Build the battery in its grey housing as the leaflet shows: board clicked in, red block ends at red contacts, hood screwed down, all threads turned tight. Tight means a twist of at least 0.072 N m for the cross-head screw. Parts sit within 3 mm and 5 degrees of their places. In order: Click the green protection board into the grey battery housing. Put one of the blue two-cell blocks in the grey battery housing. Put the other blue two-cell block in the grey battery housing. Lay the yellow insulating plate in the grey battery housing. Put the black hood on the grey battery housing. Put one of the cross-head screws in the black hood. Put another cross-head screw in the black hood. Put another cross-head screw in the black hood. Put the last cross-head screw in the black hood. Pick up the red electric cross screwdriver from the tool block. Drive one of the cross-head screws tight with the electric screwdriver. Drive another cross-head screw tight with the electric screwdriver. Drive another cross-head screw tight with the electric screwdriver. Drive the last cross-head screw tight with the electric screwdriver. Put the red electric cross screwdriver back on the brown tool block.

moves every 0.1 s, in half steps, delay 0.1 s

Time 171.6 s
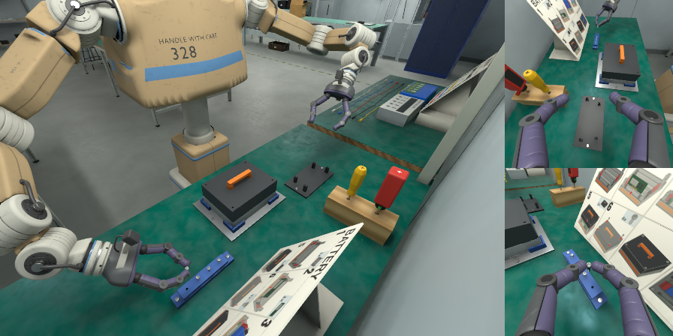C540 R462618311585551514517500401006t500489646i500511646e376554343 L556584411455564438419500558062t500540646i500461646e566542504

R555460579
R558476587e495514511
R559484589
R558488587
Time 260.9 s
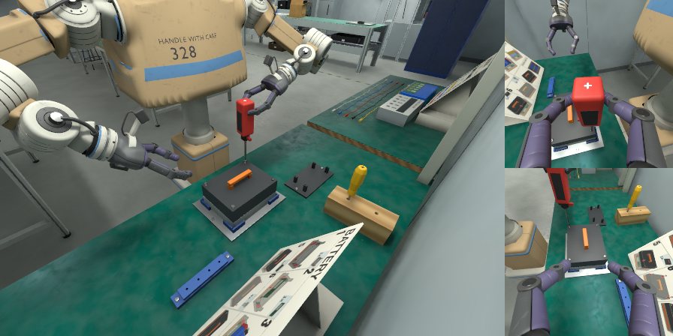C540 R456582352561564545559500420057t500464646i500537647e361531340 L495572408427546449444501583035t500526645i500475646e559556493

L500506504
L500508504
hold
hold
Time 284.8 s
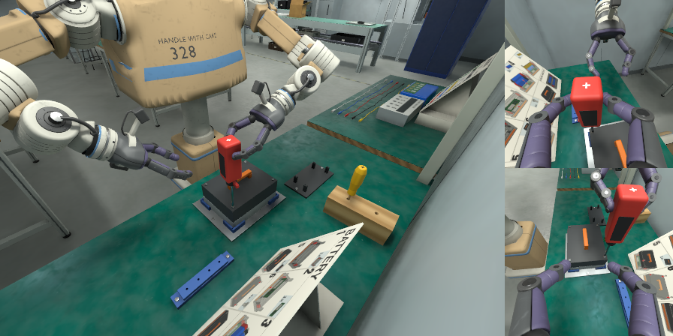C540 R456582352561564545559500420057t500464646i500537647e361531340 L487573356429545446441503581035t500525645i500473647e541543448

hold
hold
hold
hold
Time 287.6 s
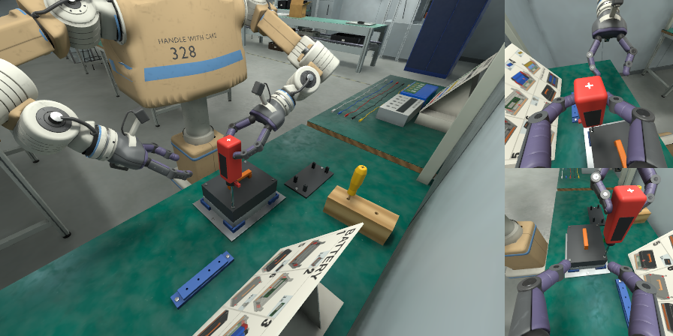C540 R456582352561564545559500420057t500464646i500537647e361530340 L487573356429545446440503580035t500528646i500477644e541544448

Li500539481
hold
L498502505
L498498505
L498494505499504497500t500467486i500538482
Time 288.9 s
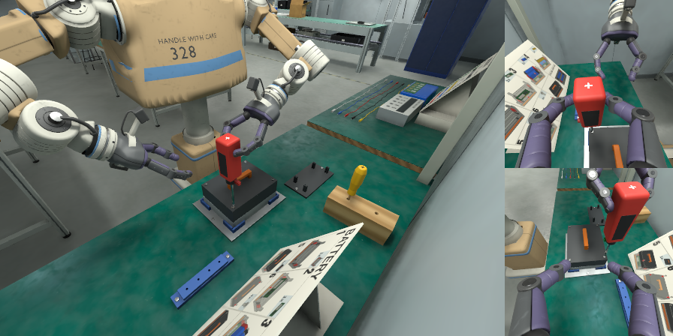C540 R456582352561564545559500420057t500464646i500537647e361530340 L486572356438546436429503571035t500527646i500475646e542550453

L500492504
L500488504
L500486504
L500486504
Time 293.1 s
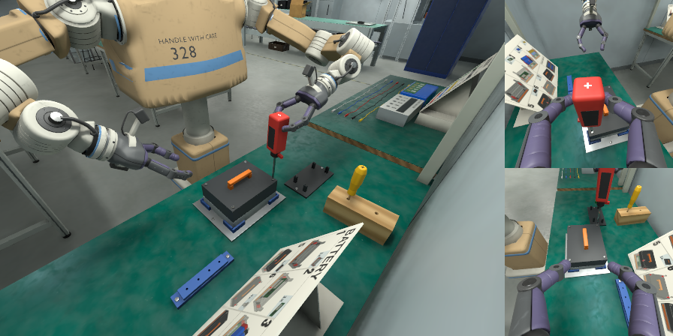C540 R456582352561564545559500420057t500464646i500537647e361530340 L517572384425545452446500584035t500526646i500475646e559543472

L498502504
L500500504
L500500504
L500502504
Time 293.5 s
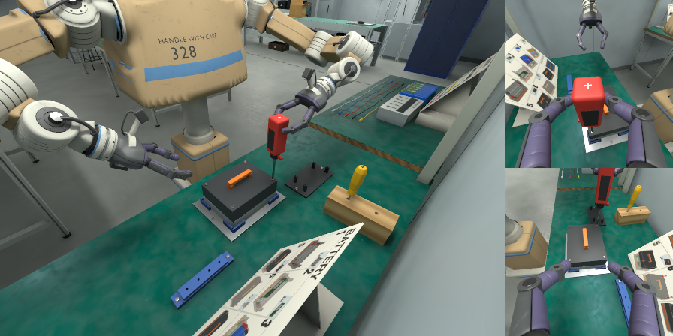C540 R456582352561564545559500420057t500464646i500537647e361530340 L517573384425545452446501584035t500526646i500475646e559543472

hold
L498504504
hold
hold
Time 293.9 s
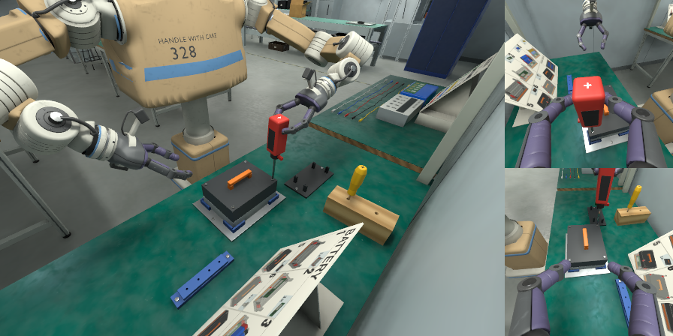C540 R456582352561564545559500420057t500464646i500537647e361530340 L517573384425545451446501584035t500526646i500475646e559544472

hold
hold
hold
hold
hold
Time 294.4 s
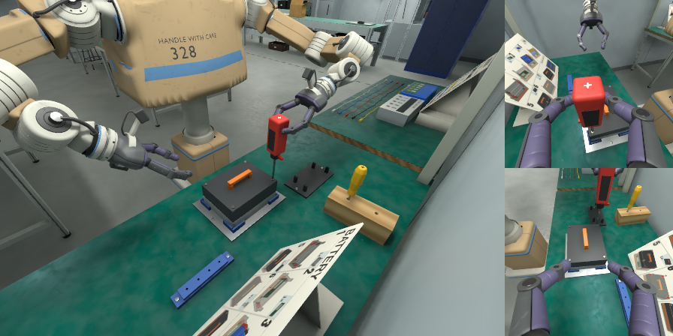C540 R456582352561564545559500420057t500464646i500537647e361531340 L517573384425545451445501584035t500527646i500475646e559544472

hold
Lt500468486i500540482
hold
hold
L499498506
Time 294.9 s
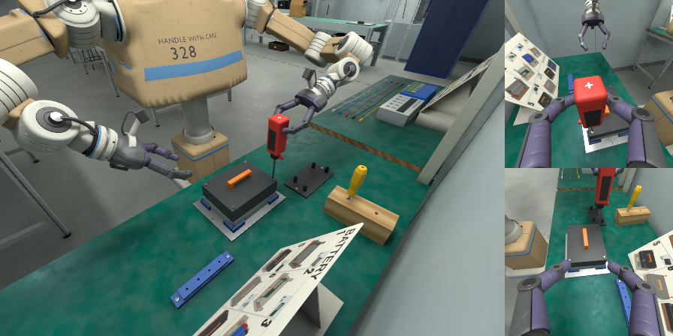C540 R456582352561564545559500420057t500464646i500537647e361531340 L517573384426545450444500583035t500528646i500476645e559544472

L499494506499504497500
L497492507499498497500
L497490507498492499500t500467485i500538483
L497490507497490501500
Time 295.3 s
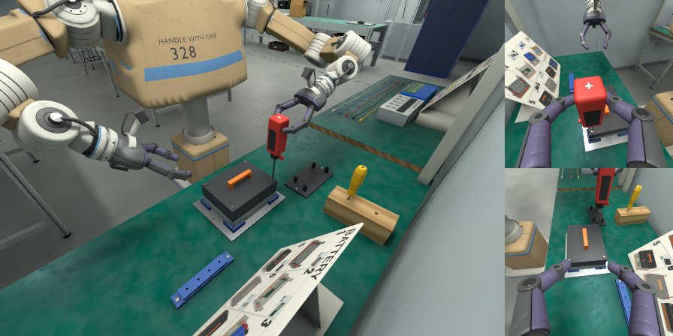C540 R456582352561564546559500420057t500464646i500537647e361530340 L517573384427546449443500582035t500528646i500476645e559545474

L498490505497488501500
L498488505498488499500i500540481
L498488505498488499500
L499492506500488500500i500542479e503506519
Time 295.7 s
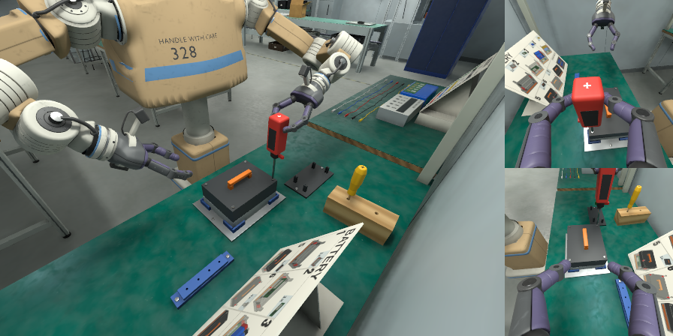C540 R456582352561564545559500420057t500464646i500537647e361530340 L517572384434545441434501575035t500526645i500474646e559549479

L499494506499488502500
L500492504
L500490504
L500486504500500500500
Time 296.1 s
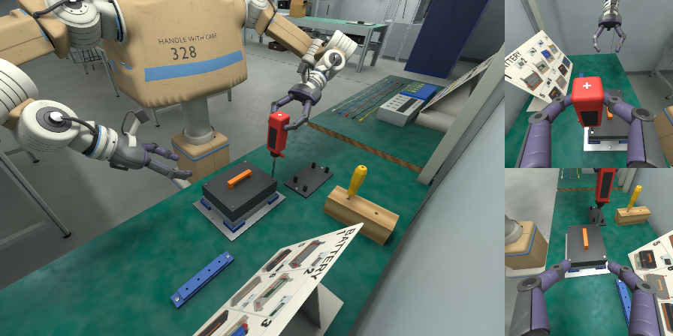C540 R456582352561564545559500420057t500464646i500537647e361530340 L517571385437545436429501570035t500525645i500474646e559551482

L500486504
hold
L498494504
hold
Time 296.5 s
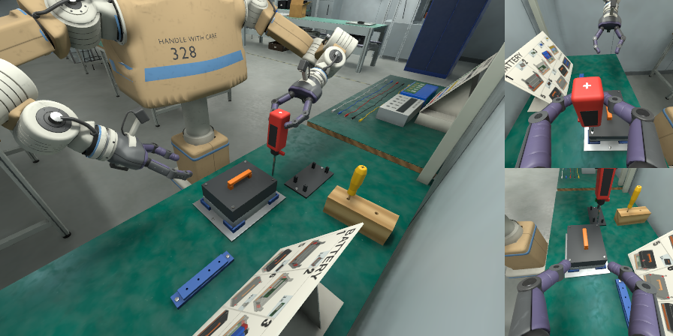C540 R456582352561564545559500420057t500464646i500537647e361530340 L517570385438545436429501570035t500525645i500474646e560550482

hold
hold
L501490503500498500500
L503482503500496500500
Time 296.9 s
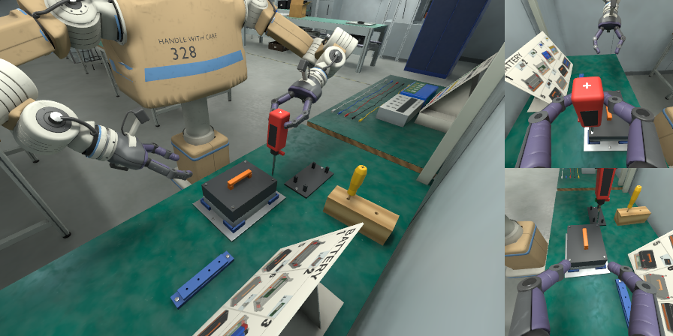C540 R456582352561564545559500420057t500464646i500537647e361530340 L517569385438545436429501570035t500525645i500474646e560550482

L512474499498488499500
L522470490498478499500
L537472481500470500500
L549478473500466500500
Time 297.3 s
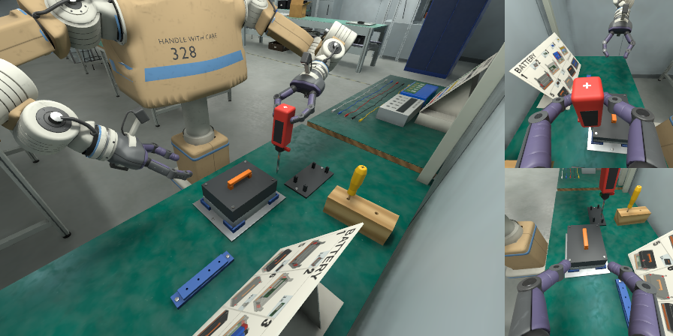C540 R456582352561564545559500420057t500464646i500537647e361530340 L521565382446545429421501561035t500525645i500474646e560550483

L555486470498464499500
L555490470498462499500
L555492470498462499500
L557494470498462499500
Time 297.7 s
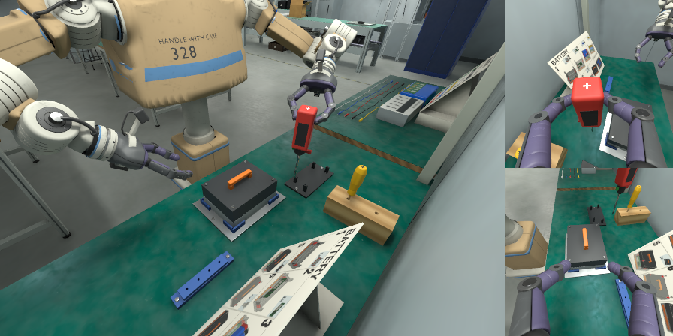C540 R456582352561564545559500420057t500464646i500537647e361531340 L533562375467545417407501537035t500525645i500474646e560550483

L557496470500462500500
L558498469500460500500
L558500469498460499500
L556500472498462499500
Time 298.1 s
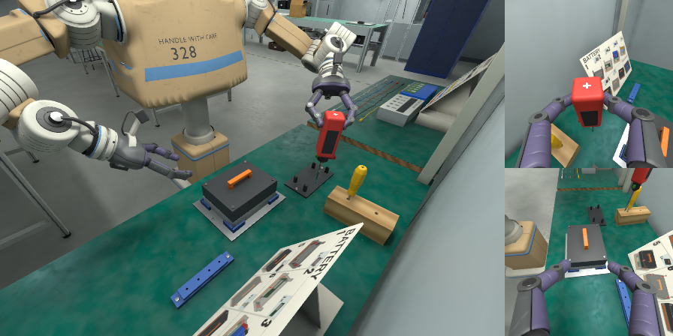C540 R456582352561564545559500420057t500464646i500537647e361530340 L545562368489545412401501513035t500525645i500474646e559551480

L556500472498462499500
L558500473499462497500e478514466
L560502474501462498500e466524459
L559500476500462500500e461526459
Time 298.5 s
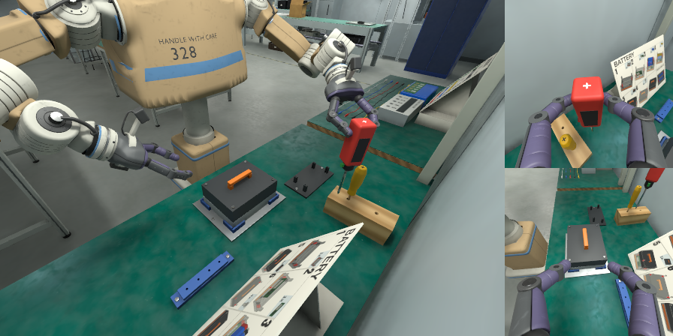C540 R456582352561565545559500420057t500463646i500537647e361531340 L560563360517545412402502482035t500525645i500474646e555554475

L558502478498462499500e468516464
L560504483499462497500
L561504490501462498500
L561506496500462500500
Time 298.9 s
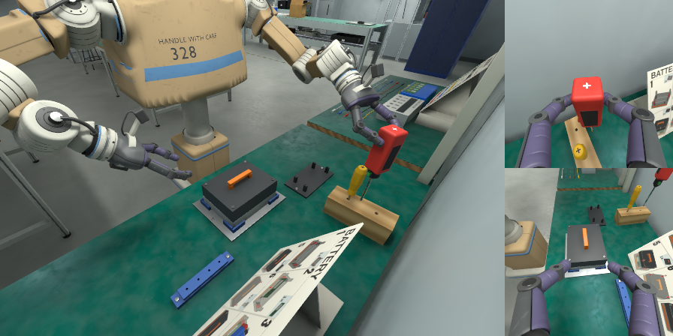C540 R456582352561565545559500420057t500464646i500537647e361530340 L574565355541545420410502455035t500525645i500474646e549557467

L557514503499462497500
L551522509499462497500
L535530509499466497500
L518534508501472498500
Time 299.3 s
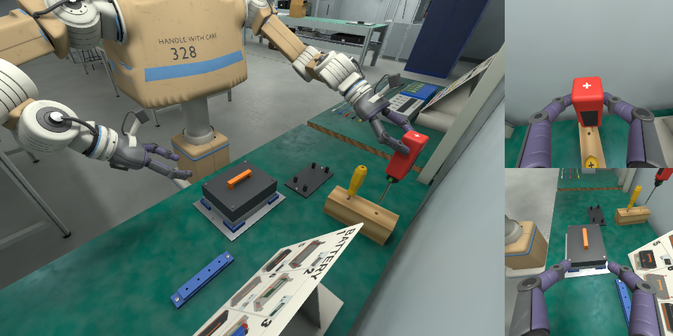C540 R456582352561565545559500420057t500464646i500537647e361530340 L587569355561545435426502433035t500525645i500474646e548553462

L507524505499484497500
L502514505
L500506504
hold
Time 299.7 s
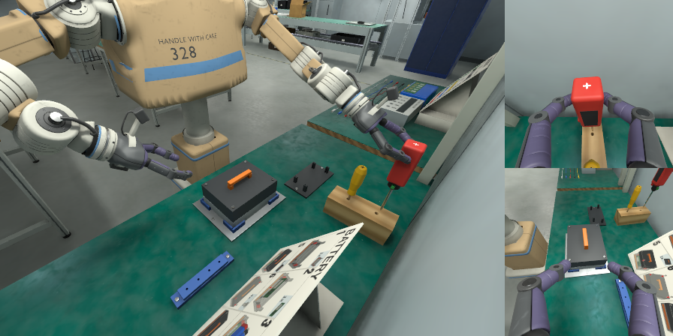C540 R456582352561564545559500420057t500464646i500537647e361530340 L589574356568544441433503426035t500525645i500474646e546553459

hold
hold
hold
Lt500471487i500543478
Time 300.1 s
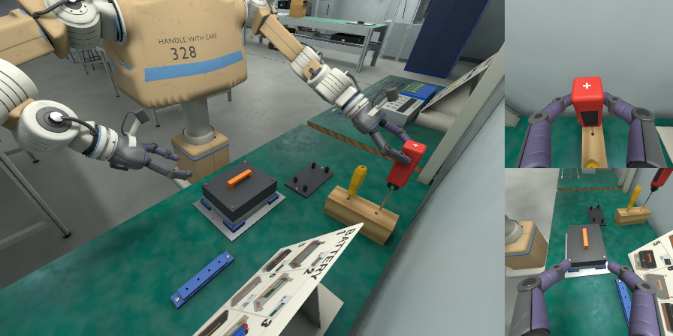C540 R456582352561564545559500420057t500464646i500537647e361530340 L589575356568544441433503426035t500525645i500474646e546553459

hold
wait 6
L498496505
hold
hold
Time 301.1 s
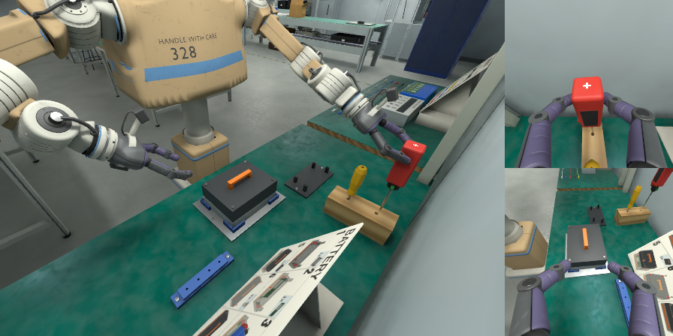C540 R456582352561564545559500420057t500464646i500537647e361530340 L589575356568544441433503426035t500525645i500474646e546553459

hold
L499498506502498501500
L500500509
L499504506
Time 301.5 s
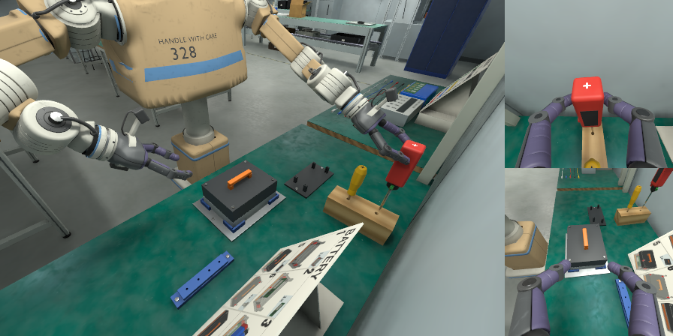C540 R456582352561564545559500420057t500464646i500537647e361530340 L588575356568545442434503425035t500525645i500474646e545553459

L500508504
L498516504
L498526504
L498532504
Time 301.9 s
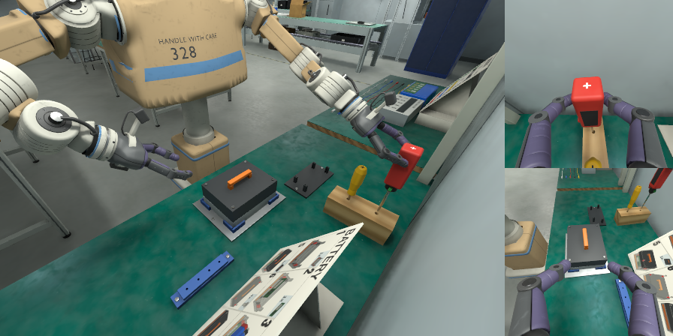C540 R456582352561564545559500420057t500464646i500537647e361530340 L589578357568545442434504425035t500525645i500474646e545554459

L500536504
L499542506
L500558509
L504536502
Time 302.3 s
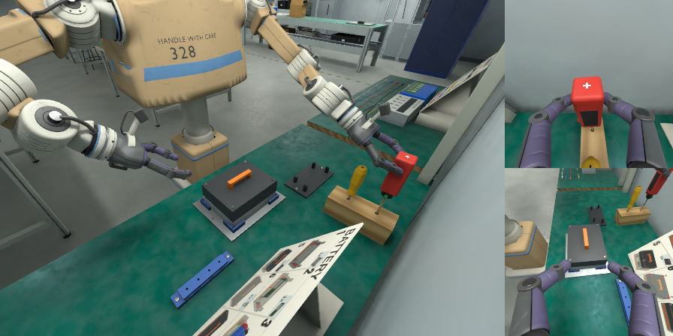C540 R456582352562564545559500420057t500463646i500537647e361531340 L588587357568545442434504425035t500525645i500474646e543556459

L498528505
L495520507
L498510505
hold
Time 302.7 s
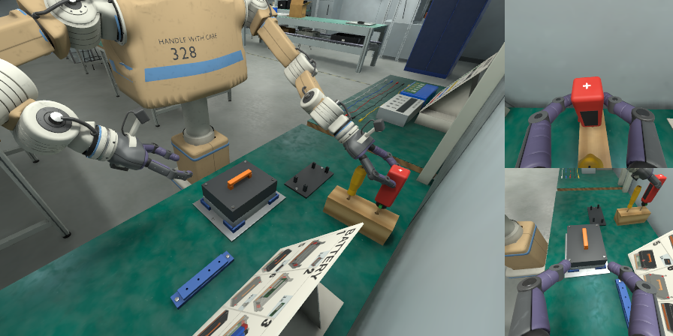C540 R456582352561564545559500420057t500464646i500537647e361530340 L588594357568545442434503425035t500525645i500474646e540558458

hold
L500496504
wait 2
Lt500484495i500524492
Lt500499500i500501500
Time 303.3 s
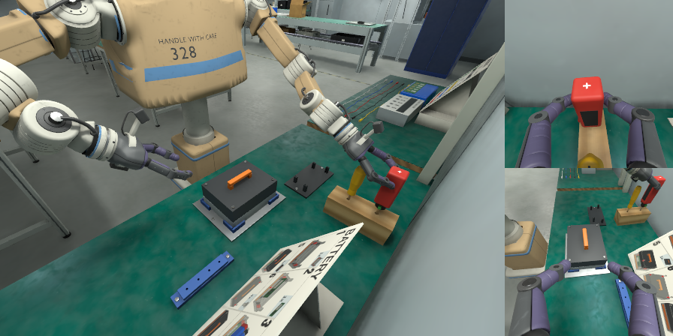C540 R456582352561564545559500420057t500464646i500537647e361530340 L588595357568545442434503425035t500525645i500474646e540559458

Lt500502500i500498500
Lt500504500i500497500
Lt500510500i500490499
Lt500512500i500489499
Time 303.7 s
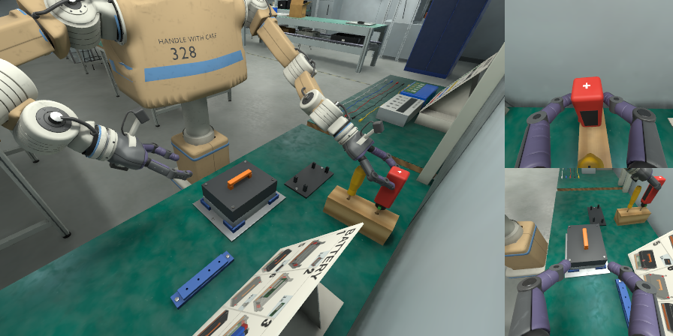C540 R456582352561564545559500420057t500464646i500537647e361530340 L589595357568545442434503425041t500528645i500471647e540558458

Lt500508501i500492500
Li500497500
hold
hold
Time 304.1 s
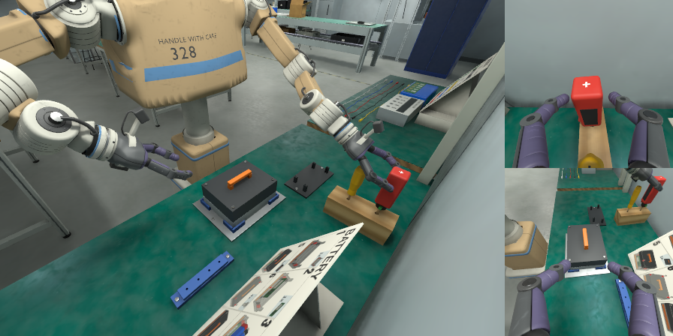C540 R456582352561564545559500420057t500464646i500537647e361531340 L589595357568545442434503425061t500539646i500461647e540558458

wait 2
L498486504
L498472504
L500458504
L500448504
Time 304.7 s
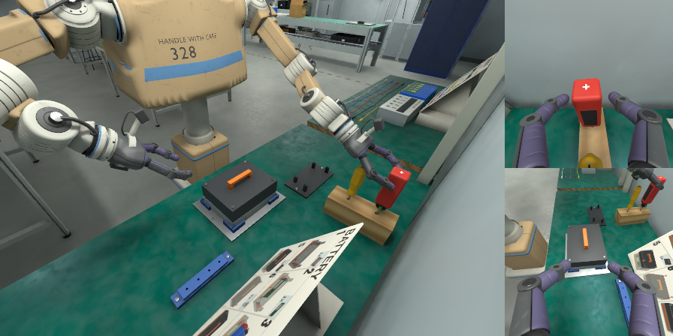C540 R456582352561564545559500420057t500464646i500537647e361531340 L588593357568545442434504425061t500539646i500461647e541558458

L497440507
L486440516
L467446536e524498526
L447454555e527504538
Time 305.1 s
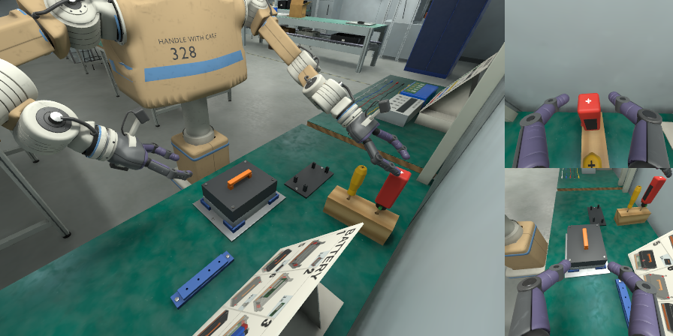C540 R456582352561564546559500420057t500464646i500537647e361531340 L587581358568545442434503425061t500539646i500461647e544557460

L433466567e527504543
L431480568e528494536
L445488556
L463492540
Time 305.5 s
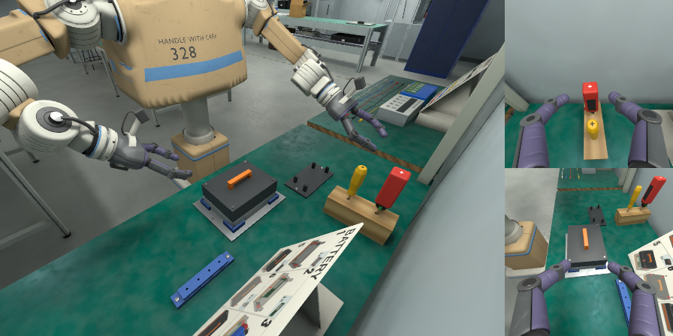C540 R456582352561564546559500420057t500464646i500537647e361531340 L574573371568545441433503425061t500539646i500461647e551556470

L480494520
L494498508
hold
hold
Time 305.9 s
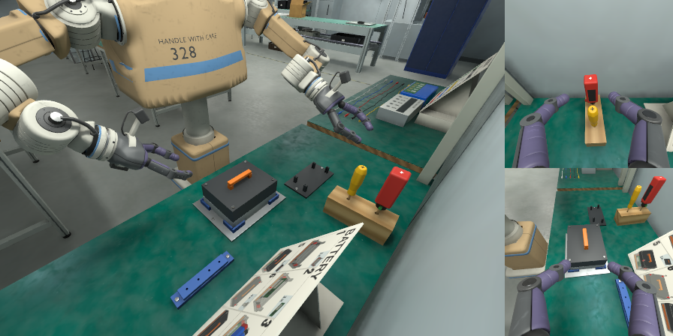C540 R456582352561564546559500420057t500464646i500537647e361531340 L569572376568545442434503425061t500539646i500461647e554554472

hold
hold
hold
hold
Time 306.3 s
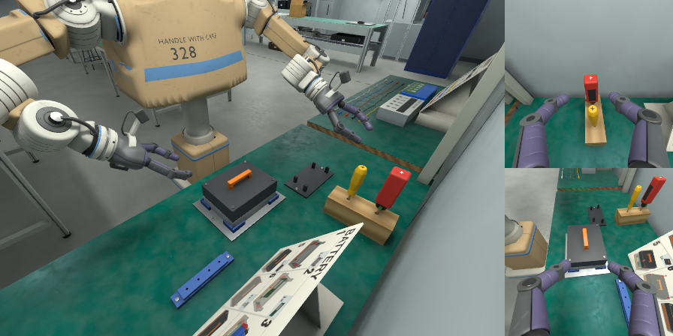C540 R456582352561564545559500420057t500463646i500537647e361531340 L569572376568545442434503425061t500539646i500461647e553554472

hold
hold
hold
hold
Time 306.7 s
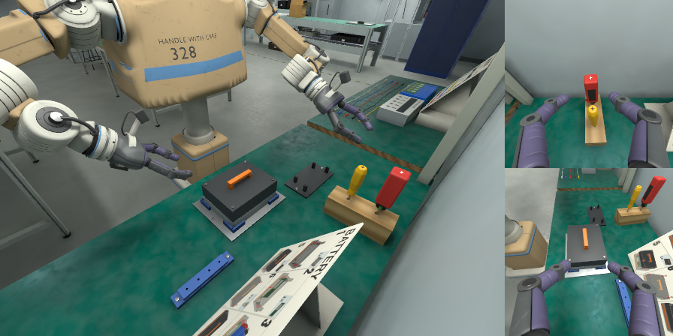C540 R456582352561564545559500420057t500464646i500537647e361531340 L569572376568545442434503425061t500539646i500461647e553554472

done
